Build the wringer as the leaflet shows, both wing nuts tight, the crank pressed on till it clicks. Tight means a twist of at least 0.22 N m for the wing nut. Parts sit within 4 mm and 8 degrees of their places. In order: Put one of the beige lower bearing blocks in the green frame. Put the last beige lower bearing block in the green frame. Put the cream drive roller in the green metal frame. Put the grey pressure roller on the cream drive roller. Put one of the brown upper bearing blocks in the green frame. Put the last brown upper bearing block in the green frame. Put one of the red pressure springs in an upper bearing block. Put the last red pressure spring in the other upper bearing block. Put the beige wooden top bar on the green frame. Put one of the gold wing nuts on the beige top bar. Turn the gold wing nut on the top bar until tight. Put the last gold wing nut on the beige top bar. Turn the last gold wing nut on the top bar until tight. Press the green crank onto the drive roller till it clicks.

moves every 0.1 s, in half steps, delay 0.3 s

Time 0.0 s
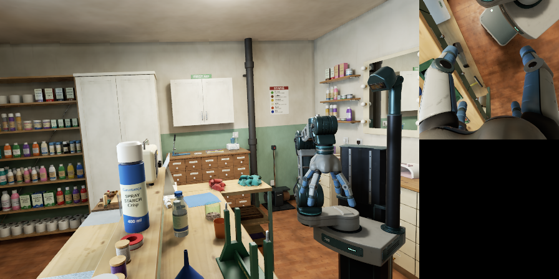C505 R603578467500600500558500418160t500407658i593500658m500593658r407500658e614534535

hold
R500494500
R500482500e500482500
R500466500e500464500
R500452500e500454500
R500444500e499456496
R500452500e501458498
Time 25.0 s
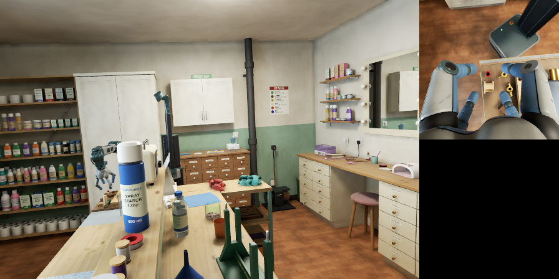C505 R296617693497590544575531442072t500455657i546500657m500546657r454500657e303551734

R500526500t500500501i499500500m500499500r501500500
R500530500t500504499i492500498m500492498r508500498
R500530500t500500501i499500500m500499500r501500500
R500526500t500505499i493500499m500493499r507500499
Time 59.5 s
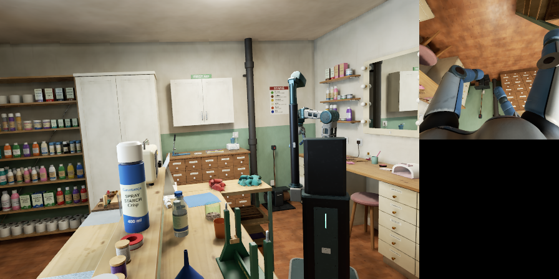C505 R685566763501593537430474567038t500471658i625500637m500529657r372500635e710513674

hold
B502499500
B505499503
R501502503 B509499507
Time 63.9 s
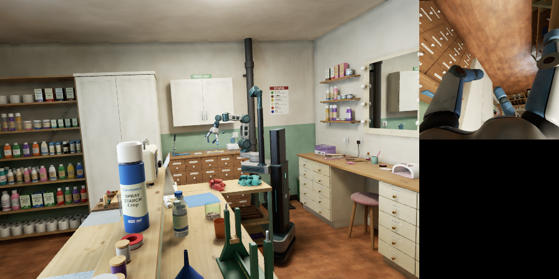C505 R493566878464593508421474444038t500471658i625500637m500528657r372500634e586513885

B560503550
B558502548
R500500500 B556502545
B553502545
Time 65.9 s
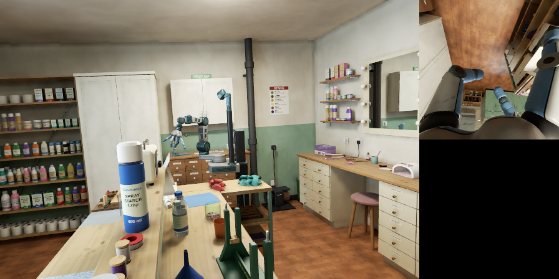C505 R405567829466593487464474410038t500471658i625500637m500528657r372500634e478513886

B510500507
B517500509
B524500511
B531500513
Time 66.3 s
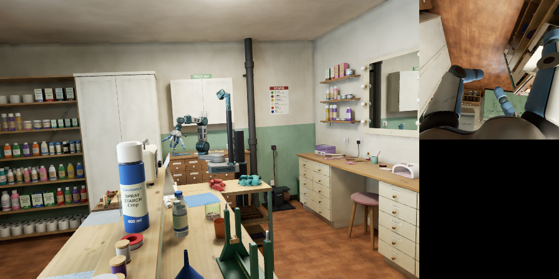C505 R404566828466593487465474410038t500471658i625500637m500528657r372500634e476513885

B537500517
B542501520
B547501523
B552501524
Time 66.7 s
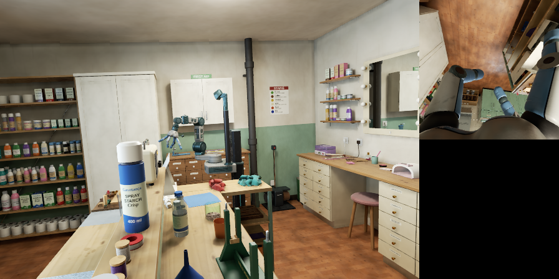C505 R396566823466593486468474409038t500471658i625500637m500528657r372500634e466513883

B557501527
B561502530
B564502532
B567502532
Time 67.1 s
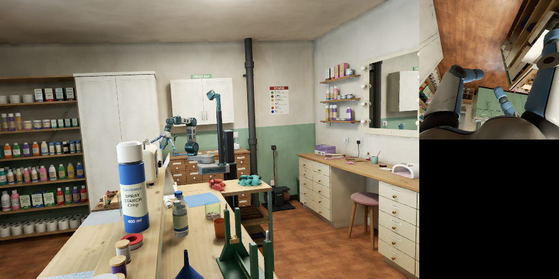C505 R379566813467593483474474407038t500471658i625500637m500528657r372500634e445513878

R500500500 B569502533
B571502535
B572502535
B573503535
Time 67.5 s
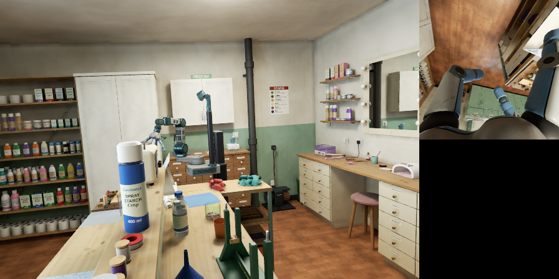C505 R357566797469593480483474405038t500471658i625500637m500528657r372500634e417513868

B573503536
B572502534
B570502532
B567502533
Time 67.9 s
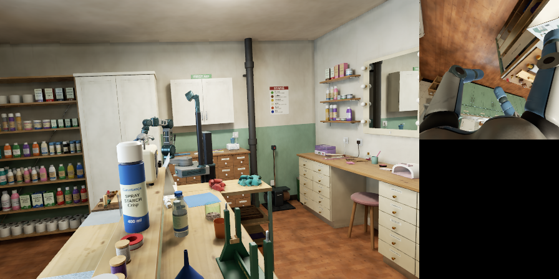C505 R334566777471593477494474404038t500471658i625500637m500528657r372500634e386513854

B565502533
B562502530
B558502528
B554502525
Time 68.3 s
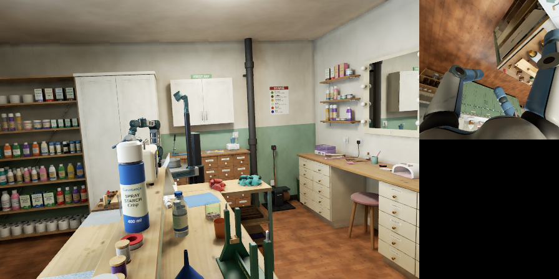C505 R314566755474593474504474403038t500471658i625500637m500528657r372500634e358513837

B549501523
B543501520
B538501518
R501498503 B532501516
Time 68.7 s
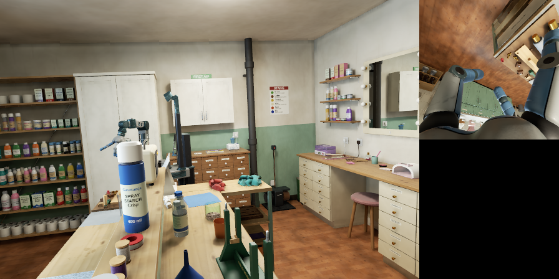C505 R300566735476593472512474404038t500471658i625500637m500528657r372500634e336513820

B526501512
B520501508
B513501505
B506500503
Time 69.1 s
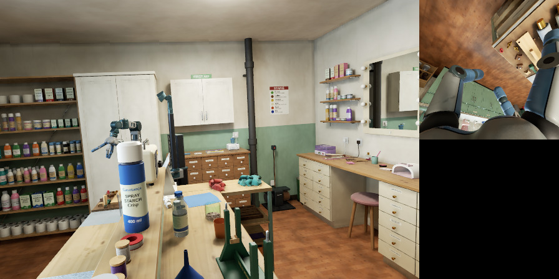C505 R291567721478593471518474405038t500471658i625500637m500528657r372500634e322513808

hold
hold
B501500503
B503500504
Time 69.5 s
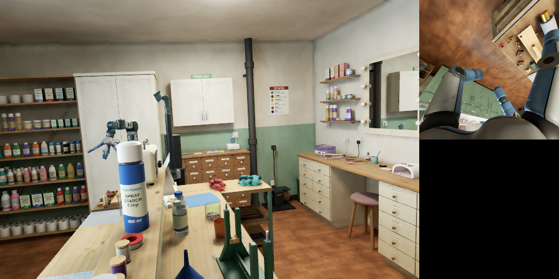C505 R287566716478593470519474405038t500471658i625500637m500528657r372500634e317513804

B504500504
B504500503
B505500502
B506500503
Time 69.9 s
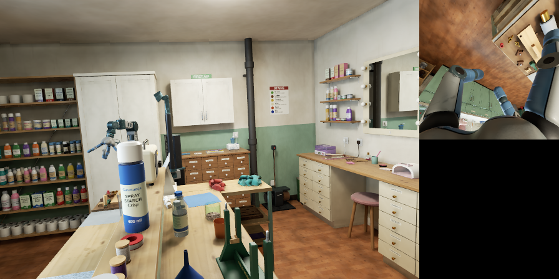C505 R287566716478593470520474405038t500471658i625500637m500528657r372500634e317513804

B507500503
B507500504
B508500504
B509500504
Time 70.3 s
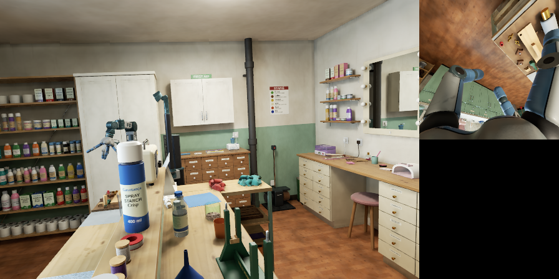C505 R287566714479593470521474406038t500471658i625500637m500528657r372500634e315513802

B509500504
B509500504
B510500505
B511500505
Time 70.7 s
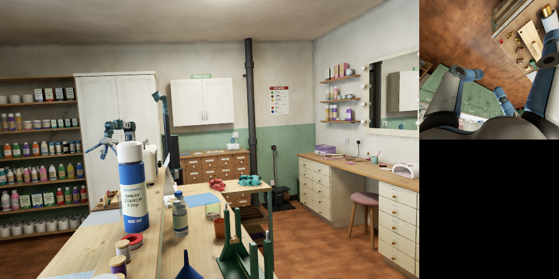C505 R285566711479593470522474406038t500471658i625500637m500528657r372500634e312513799

B511500505
B510500505
B510500505
B511500505
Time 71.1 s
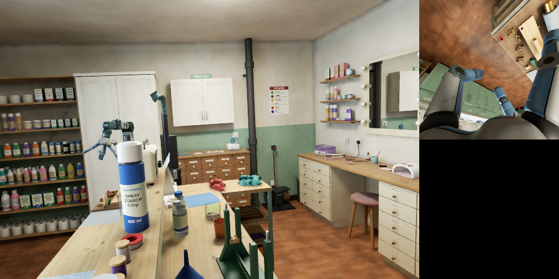C505 R283566707480593469523474406038t500471658i625500637m500528657r372500634e309513796

B511500505
B511500505
B511500505
B510500505
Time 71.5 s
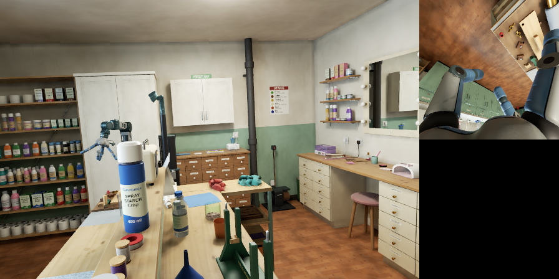C505 R281566703480593469525474407038t500471658i625500637m500528657r372500634e306513792

B509500505
B509501505
B509501505
B509500504
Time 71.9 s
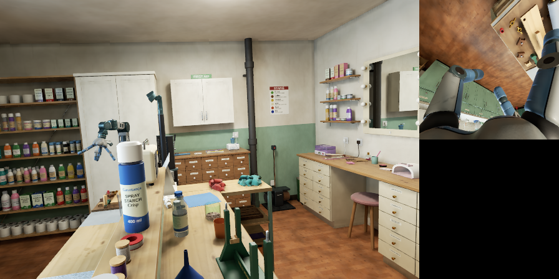C505 R279566699481593469526474407038t500471658i625500637m500528657r372500634e302513789

B508500503
R500500500 B507500503
B507500504
B506500503
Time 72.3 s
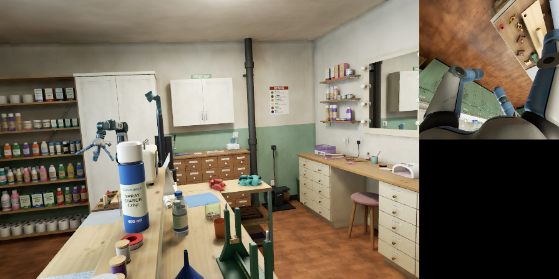C505 R277566696481593469527474407038t500471658i625500637m500528657r372500634e300513786

B505500503
B504500502
B503500502
B503500501
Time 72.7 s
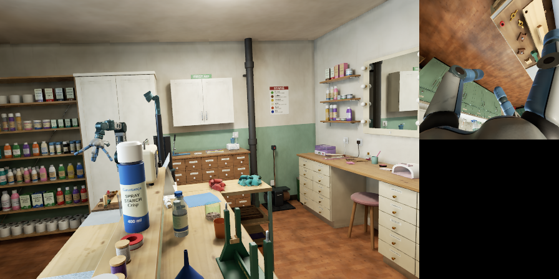C505 R276566693481593468528474408038t500471658i625500637m500528657r372500634e297513783

hold
B501500501
hold
hold
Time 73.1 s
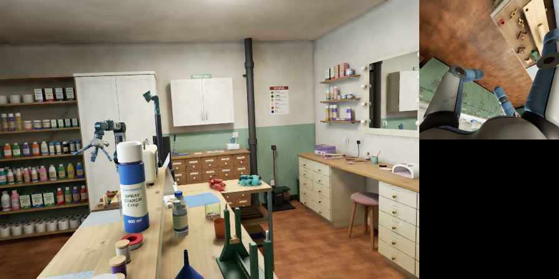C505 R275566692481593468529474408038t500471658i625500637m500528657r372500634e296513782

hold
hold
hold
hold
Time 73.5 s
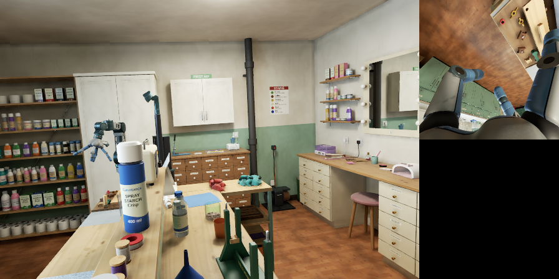C505 R275566692481593468529474408038t500471658i625500637m500528657r372500634e296513782

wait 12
R505506491
R511516480503500499500
R521532463506500496500
R530544447508500494500
R539554433511500493500
R547562423513500494500
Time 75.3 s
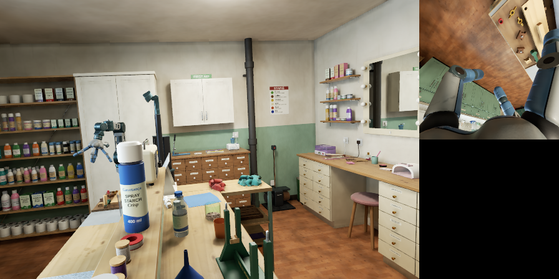C505 R277569689482594469529475407038t500471658i625500637m500528657r372500634e296513780

R548566419513500494500
R548568419511500493500
R547568421511500493500
R546566418511500493500
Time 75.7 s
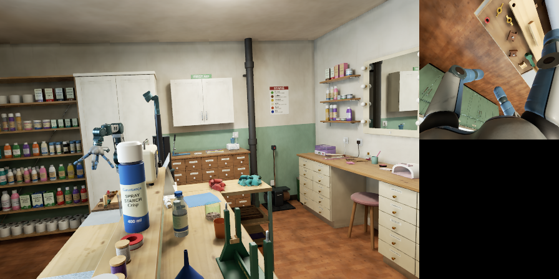C505 R286581674487597478527482405038t500471658i625500637m500528657r372500634e298514763

R547566417511500491500
R546566418511500491500
R546566420509500492500
R547566421509498492500
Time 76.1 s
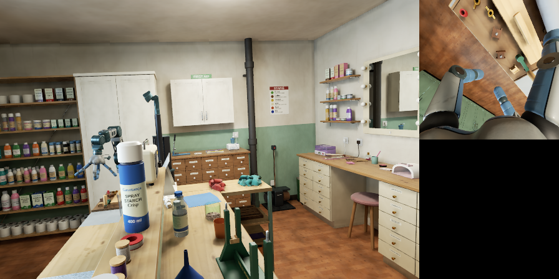C505 R296595658492599487526490404038t500471658i625500637m500528657r372500634e302519740

R543560428508498494500
R535552438508500494500
R525534456
R514520471501500496500
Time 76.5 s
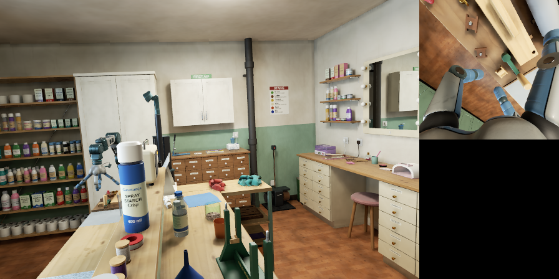C505 R306609641497600496526497404038t500471658i625500637m500528657r372500634e307531717

R506508487
R501504496
hold
hold
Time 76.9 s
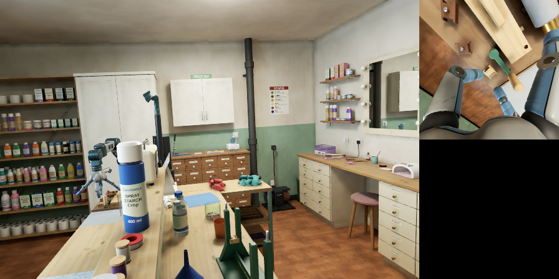C505 R311616633500600500526500403038t500471658i625500637m500528657r372500634e311541705

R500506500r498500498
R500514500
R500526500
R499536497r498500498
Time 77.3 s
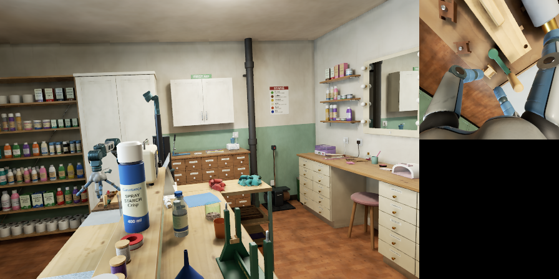C505 R311616633500600500526500403038t500471658i625500637m500528657r372500634e311542704

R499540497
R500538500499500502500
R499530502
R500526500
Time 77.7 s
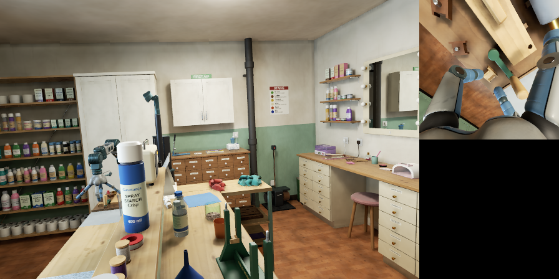C505 R311622632500600500526500403038t500471658i625500637m500528657r370500632e311543704

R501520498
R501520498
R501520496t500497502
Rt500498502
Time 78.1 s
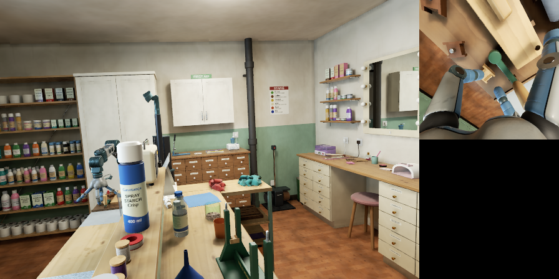C505 R311627633499600500526500403037t500473657i625500637m500528657r370500632e311545703

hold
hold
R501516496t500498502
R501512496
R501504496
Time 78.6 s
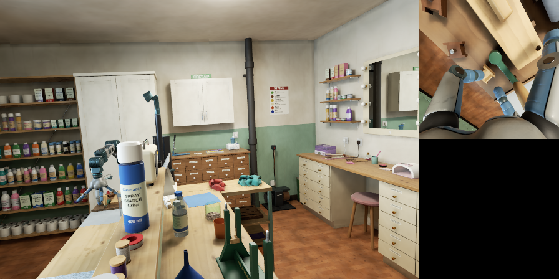C505 R311627633499600501526501403036t500473656i625500637m500528657r370500632e311546702

R501492496t500498502
R501476498t500497502
R500462500e495492509
R498456499t500500499
R498460499t500501499
